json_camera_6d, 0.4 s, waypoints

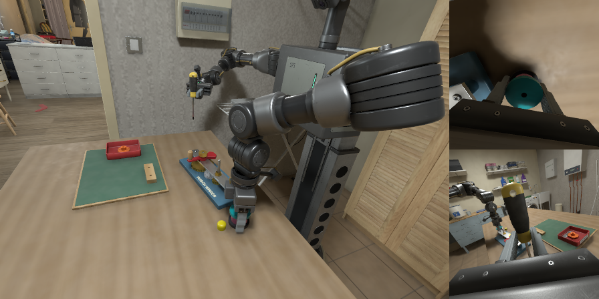R -133 -237 945, -15 49 -86, -99 -13 9, 26. L 38 186 600, -8 88 47, 4 48 -88, 59. Base. Camera 462, 8 -88 -47
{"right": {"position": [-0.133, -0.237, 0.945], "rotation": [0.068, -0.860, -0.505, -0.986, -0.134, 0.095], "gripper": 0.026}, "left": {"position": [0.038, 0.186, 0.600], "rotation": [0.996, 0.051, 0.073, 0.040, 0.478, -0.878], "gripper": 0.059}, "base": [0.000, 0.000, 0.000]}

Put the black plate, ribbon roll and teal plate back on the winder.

{"right": {"position": [-0.132, -0.237, 0.945], "rotation": [0.073, -0.854, -0.515, -0.986, -0.139, 0.091], "gripper": 0.000}, "left": {"position": [0.041, 0.129, 0.578], "rotation": [0.996, 0.051, 0.073, 0.040, 0.478, -0.877], "gripper": 0.049}, "base": [0.000, 0.000, 0.000]}
